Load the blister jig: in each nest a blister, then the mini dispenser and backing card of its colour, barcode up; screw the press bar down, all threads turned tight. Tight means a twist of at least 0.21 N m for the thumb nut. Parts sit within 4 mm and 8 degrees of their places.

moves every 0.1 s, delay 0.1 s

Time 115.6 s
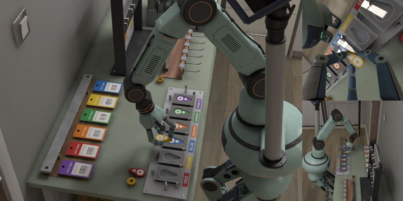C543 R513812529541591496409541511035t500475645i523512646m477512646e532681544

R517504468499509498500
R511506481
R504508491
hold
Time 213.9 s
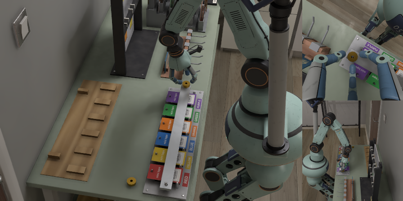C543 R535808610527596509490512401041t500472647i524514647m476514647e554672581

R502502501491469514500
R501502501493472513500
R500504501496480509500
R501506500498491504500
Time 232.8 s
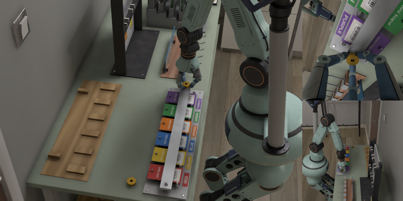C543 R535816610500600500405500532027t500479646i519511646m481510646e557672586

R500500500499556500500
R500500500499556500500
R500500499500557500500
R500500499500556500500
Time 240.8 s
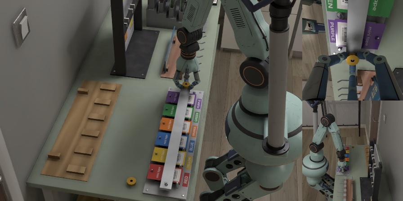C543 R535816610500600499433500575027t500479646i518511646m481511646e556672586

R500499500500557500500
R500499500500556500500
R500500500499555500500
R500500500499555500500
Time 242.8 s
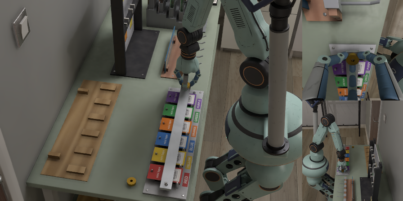C543 R535816610500600499576500435028t500478647i519511646m481511646e556672586

R500500500500468500500t500496500i504502500m497502500
R500500500500457500500t500496500m497502500
R500500500500454500500
R500500500500454500500t500498500i502501500m498501500
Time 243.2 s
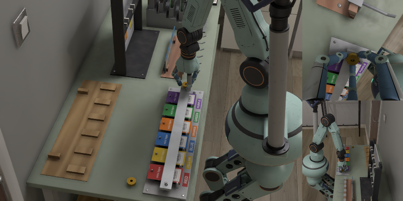C543 R535816610500600499596500471035t500474647i522513646m479512646e556672586

R500500499500453500500
R500500499500453500500m499501500
R500500500500453500500m499501500
R500499501500453500500
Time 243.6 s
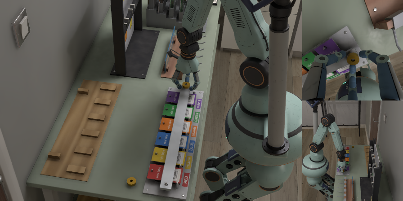C543 R535816609500600499588500547039t500473647i524514646m477513646e556672586

R500499500500453501500
R500500500500454501500
R500500500500453500500
R500500500500463500500
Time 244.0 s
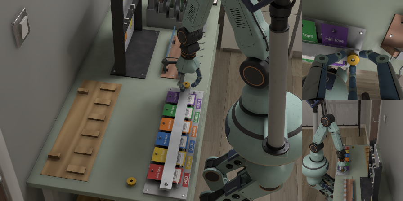C543 R535816610500600499537501593039t500472647i524514647m476514646e556672586

R500500500500482500500
hold
hold
Rt500506500i496498500m504498500
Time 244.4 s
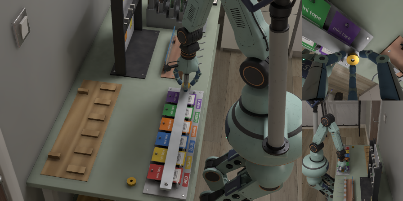C543 R535816610500600499513501599039t500472647i524514647m476514646e556672586

hold
Rt500506500i496498500m504498500
Ri496498500m504498500
Ri499500500m500499500
Rt500505498i495497498m504497498
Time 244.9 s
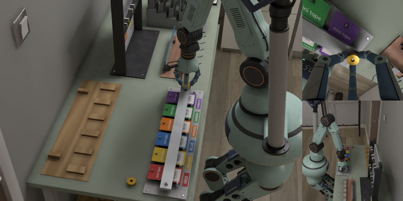C543 R535816610500600499513501599029t500478647i520511647m480512646e556672586

Rt500508496i492495496m508495496
Rt500510496i489494495m510494495
R500500500500503500500t500509496i490494495
R500500500500520500500
R500500500500538500500
R500500500500546500500
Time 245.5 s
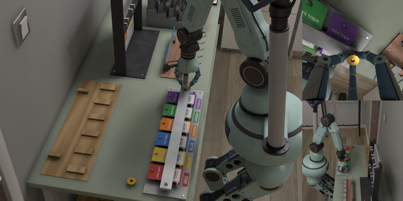C543 R535816610500600499526501597027t500480646i519511646m481511646e556672586

R500500500500547500500
R500500500500547500500
R500500500500548500500
R500500500500548500500
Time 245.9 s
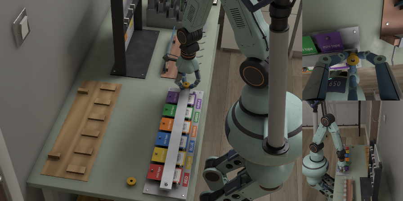C543 R535816610500600499581500558027t500480646i519511646m481511646e556672586

R500500500499547500500
R500500500499547500500
R501500500500548499500
R501500499500548499500
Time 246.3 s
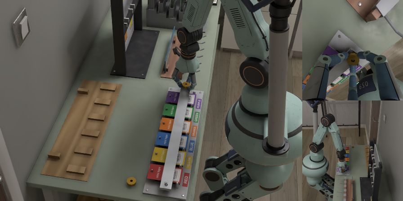C543 R535816610500600499600500491027t500480646i519511646m481511646e556672586

R500500499500545500500
R500500499500528500500
R500500499500510500500
hold
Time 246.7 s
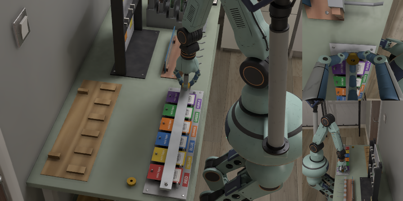C543 R535816610500600499577500437027t500479646i519510646m482511645e556672586

hold
Rt500504498i495498498m504497498
R500499499t500501500i499500500m501500500
Rt500498500i502501500m498501500
Rt500496500i503502500m496502500
R500500500t500494500i504503500m494503500
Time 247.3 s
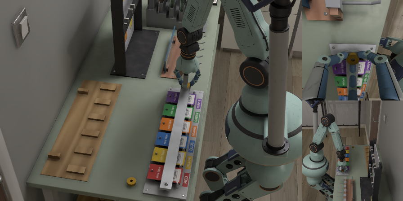C543 R535816609500600499576500436032t500476647i522511646m480512646e556672586

Rt500494500i504503500m496502501
Rt500497500i502502500
hold
R500496500m499500500
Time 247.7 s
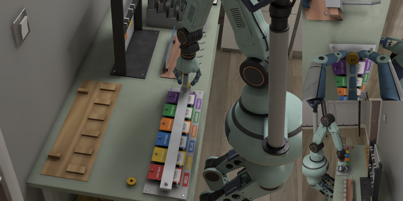C543 R535816610500600499577500436041t500471647i525514646m476514646e556672586

R500490500
R496487491500498500500
R490488477500494500500
R484491465500484500500
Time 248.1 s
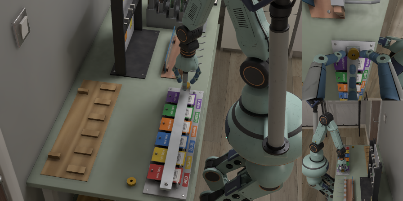C543 R533812605500600500579500439041t500471647i525514646m475514646e560669581

R480495458500470500500
R479499456500459500500
R480500458499453500500
R481500460499451500500
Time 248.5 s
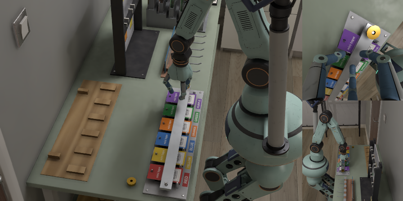C543 R525810589500600500598500481041t500471647i525514646m475514646e560669575

R481500461499452500500
R481500460499451500500
R481501460499451500500
R481501460499451501500
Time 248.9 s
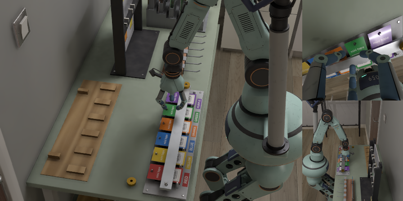C543 R518810572501600500587499550042t500471647i525514646m475514646e557669570

R482500460499451501500
R482500461499451500500
R481501461499451500500
R481501460499451500500
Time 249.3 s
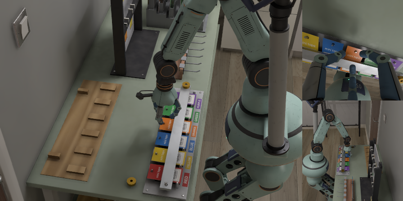C543 R510810556501600500531500595042t500471647i525514646m475514646e552671564

R481500460499452500500
R482500461500452500500
R482500461500452500500
R481500461499451500500
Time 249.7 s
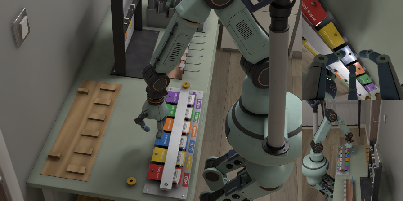C543 R501811536501600501452500588041t500471647i525514646m475514646e545675555

R481500461499451500500
R482500462499452500500
R482500462499453500500
R482500461499452500500
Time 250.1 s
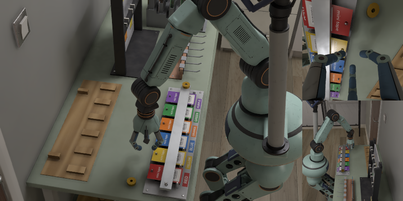C543 R494810522501600501409501542041t500471647i525514646m475514646e541679549

R481500461499451500500
R481503461500453501500
R481508459500455501500
R484515464499463500500
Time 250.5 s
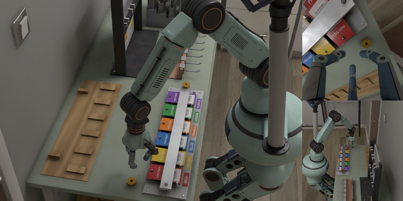C543 R485811504500600501404501472041t500471647i525514646m475514646e536685540

R489523476499477500500
R493524487499489500500
R497517495
R500510499500499501500
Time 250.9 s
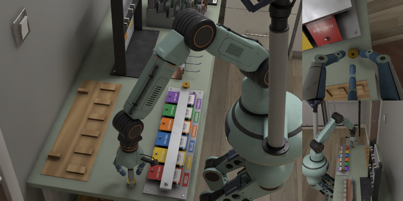C543 R481820495501600500417501444041t500471647i525514646m475514646e530694532

R500504500500500501500
hold
hold
hold
hold
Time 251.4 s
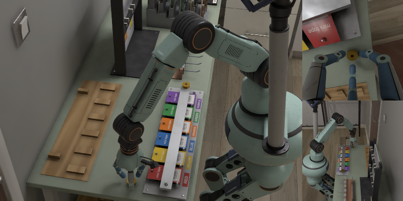C543 R481822495500600500417500444041t500471647i525514646m475514646e529696531

R501505501
R501510501
R500511501
R499509500
R500505500
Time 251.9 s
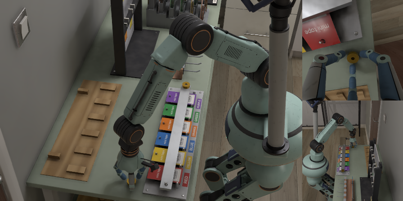C543 R481825495501600500417501444041t500471647i525514646m475514646e528698531

hold
hold
R500500500
Rt500506500i495498500m505497500
Rt500503500i499500500m501499500
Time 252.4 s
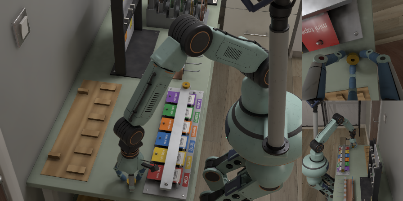C543 R481827495500600500417500444039t500473647i524514646m476514646e527698530

Rt500505498i494497498m506497498
Rt500505500i496498500m504498500
Ri497498501
Rt500499501i501500501m499501501
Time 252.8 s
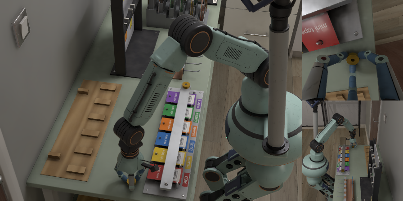C543 R481827495500600500417500444030t500477647i520512646m480512646e527698530

Rt500502498i497498498m503498498
Rt500505497i493495496m507496496
R500500500
R500494500t500506498i493496497m507496497
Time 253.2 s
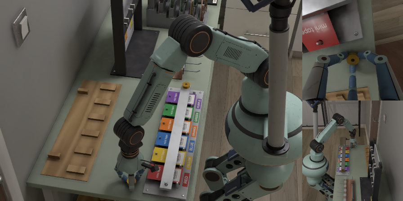C543 R481827495500600500417500444029t500478646i520511646m481511645e527698530

R500487500500499500500m506496498
R501479499500491500500
R503473499500481500500
R506475499500469500500
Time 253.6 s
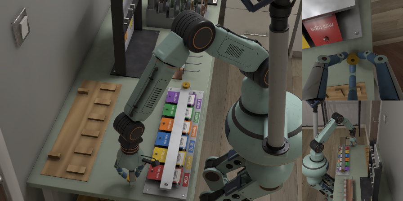C543 R482818495500600500426500433029t500478646i520511646m481511646e531693532

R508481498500459500500
R510485496500454500500
R512487496500453500500
R513490496500453500500
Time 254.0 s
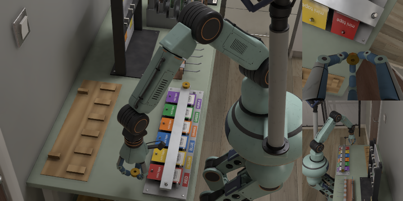C543 R485812494500600500473500404029t500478646i520512646m481511646e534689534

R515492495501453500500
R516495495501453500500
R517496495500453499500
R517498494500453499500
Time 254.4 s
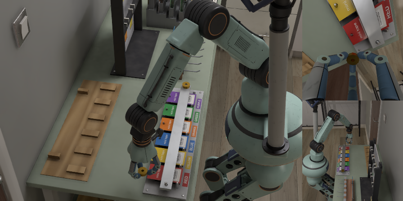C543 R493809492500600500550500413029t500478646i520512646m481511646e539685534

R517499495500454500500
R517500495500453500500
R518500495500452500500
R517500494500453500500
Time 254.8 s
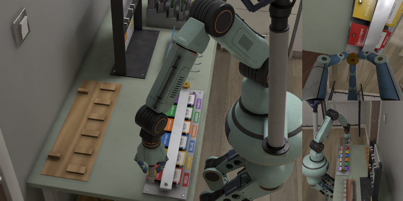C543 R499809490500600500591500458029t500478646i520512646m481511646e542683533

R517500494500454500500
R517501495500454500500
R518501495500454499500
R519502494500458499500
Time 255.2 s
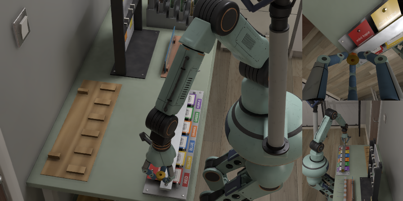C543 R507809487500600500596500526029t500478646i520512646m481511646e545682532

R519504494499465500500
R513506496499479500500
R507507498
R502505499500499500500
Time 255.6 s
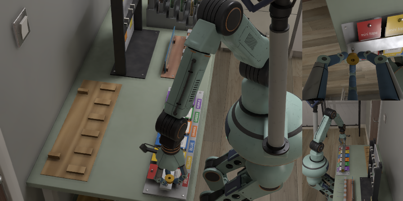C543 R514811485501600500577500564029t500478646i520512646m481511646e547681530

hold
hold
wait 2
R496499502
R492500504
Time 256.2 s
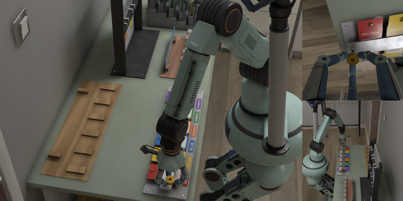C543 R514812485501600500577500564029t500478646i520512646m481511646e547681530

R492502503
R493504502
R496504501500503500500
R499504501500507500500
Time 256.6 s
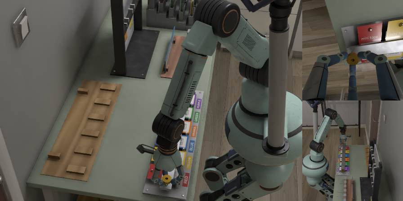C543 R511812486501600500577500564029t500478646i520512646m481511646e545682530

R500504500500517500500
R500505500500529500500
R500505500500541500500
R500505500500550500500
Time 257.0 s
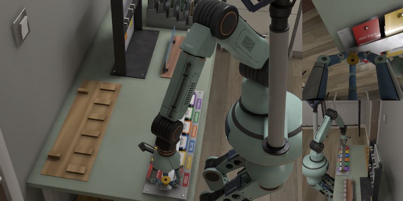C543 R510814486501600500591500542029t500478646i520512646m481511646e544683529

R500503500500553500500
R500501500501552500500
R500502500501553500500i492497497m507496497
R500502500500552500500
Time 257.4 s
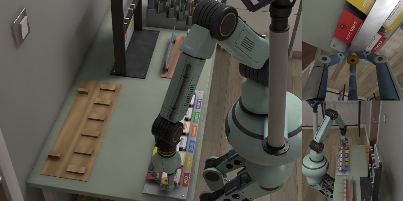C543 R510815486500600500595500468028t500479646i520511646m481512646e544684529

R501501500500553500500
R501501500500553500500
R500501500500552500500
R500501500500553500500
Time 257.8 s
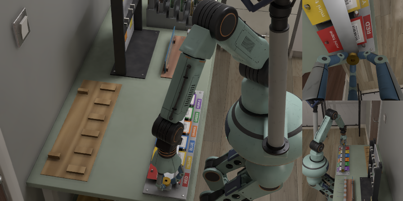C543 R510815487500600500544500410028t500478646i520511645m482512645e544684529

R500501500500553499500m506495498
R500501500499552500500
R500501500500553500500
R501501500500553500500
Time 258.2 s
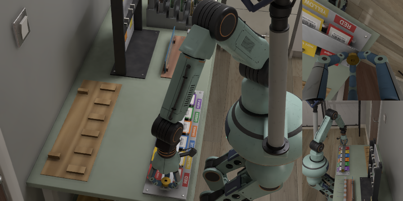C543 R510816487500600500468500405028t500478646i520511645m482511646e544684529

R500501500500553500500
R500501500500553500500
R500501500500552500500
R500501500500553500500
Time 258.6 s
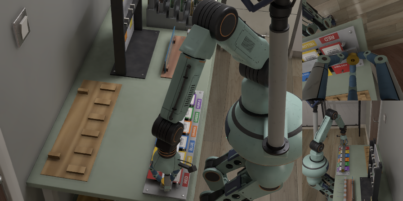C543 R511816487500600501410501456028t500478646i519511645m481511646e544684529

R500501500499552500500
R500501500499552500500
R500501500500552500500
R500501500500552500500
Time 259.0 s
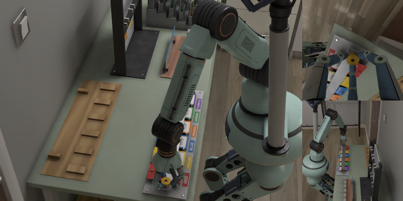C543 R511816487500600500405500533028t500478646i519511645m481511646e544684529

R500501500500552500500
R500501500500552500500
R500501500500552500500i492498498m506495497
R500501500500553500500
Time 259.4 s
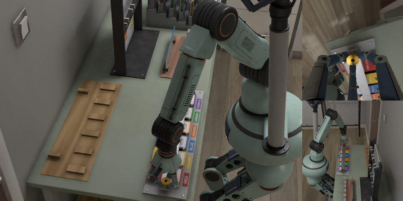C543 R511816486501600500464500593028t500478646i519511645m481511646e544684529

R500501500500553500500
R500501501500549500500
R500501501500531500500
R501501500500511500500
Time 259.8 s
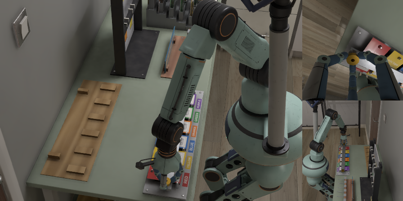C543 R511816486500600500530500595028t500478646i519512646m481511646e544684529

hold
hold
R500501501500497500500t500504499i494498498m504497498
R500501501500491500500t500501499i498499499m502499499
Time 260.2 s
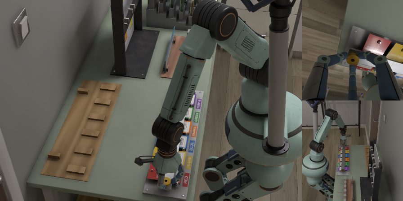C543 R511816486500600500540500592028t500478646i519512646m481511646e544684529

R500501500500472500500t500499500i501501500m499501500
R501501500500454500500t500497500i503502500m498502500
R501501500500445500500t500497500i503502500m497502500
R500500500500444500500
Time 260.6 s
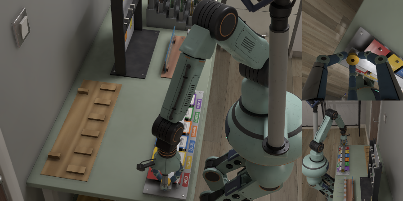C543 R511816487500600500503500600032t500476646i520513646m479511646e544684529

R499500500500444500500t500498500i502500500m498501500
R500500500500445500500t500498500
R500500500500444500500i502500501m499501501
R500500500500444500500m499501501
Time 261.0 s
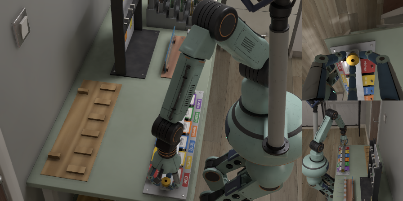C543 R511816487501600500428501570037t500473646i523514646m477513646e543684529

R500500500500444500500
R500500500500445500500
R500500500500445500500
R500500500500444500500
